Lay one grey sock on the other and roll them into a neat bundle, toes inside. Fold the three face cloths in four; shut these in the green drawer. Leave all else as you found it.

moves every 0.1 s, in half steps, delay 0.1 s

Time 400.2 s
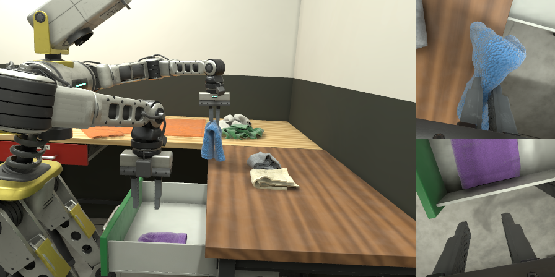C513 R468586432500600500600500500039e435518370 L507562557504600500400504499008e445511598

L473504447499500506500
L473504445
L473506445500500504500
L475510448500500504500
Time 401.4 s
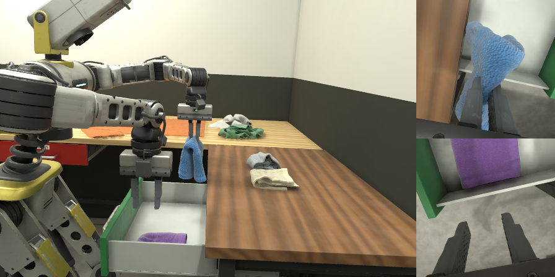C513 R468586432500600500600500500039e434518370 L490570522500600500400500500008e455511586

hold
L498500500
L500500502500502502500
hold
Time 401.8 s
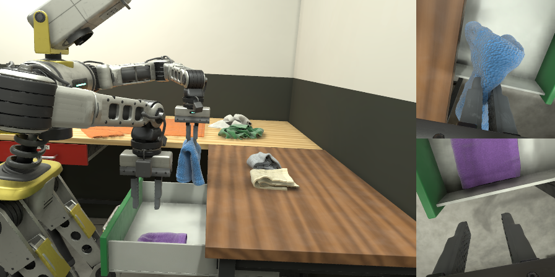C513 R468586432500600500600500500039e435518370 L489571519500600500400500500008e456511584

L500500500
hold
hold
hold
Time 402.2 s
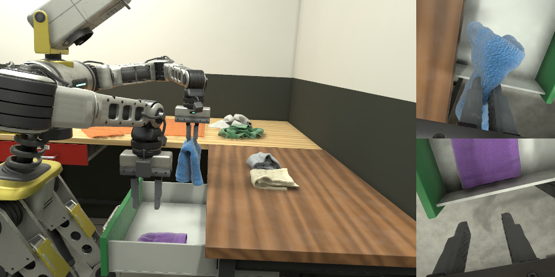C513 R468586432500600500600500500039e435518370 L489571520500600500400500500008e456512584

hold
hold
hold
hold
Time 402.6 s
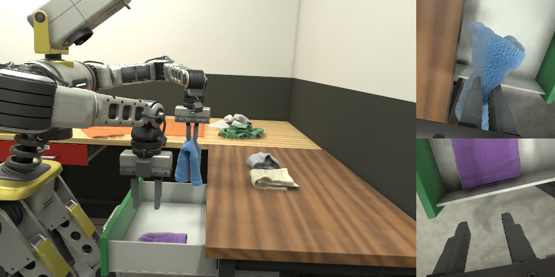C513 R468586432500600500600500500039e435518370 L489571519500600500400500500008e456512584

hold
hold
hold
hold
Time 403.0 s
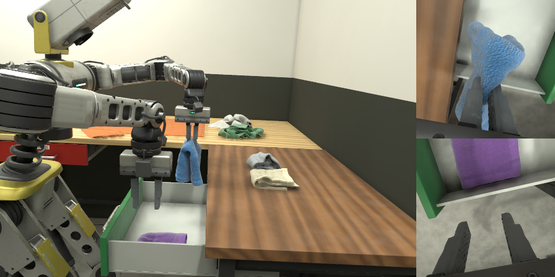C513 R468586432500600500600500500039e435518370 L489571519500600500400500500008e456512584

hold
hold
hold
hold
